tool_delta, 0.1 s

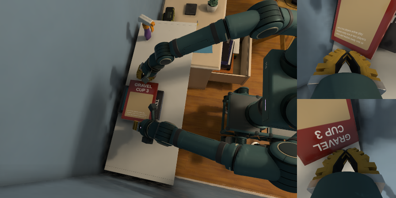R -132 796 386, -56 83 -7, -80 -52 30, 0. L -145 794 158, -62 72 30, 76 65 -2, 0. Camera 848, -12 94 32, 99 13 0

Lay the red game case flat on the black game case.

R493500498500501501500 L493498500500501499501
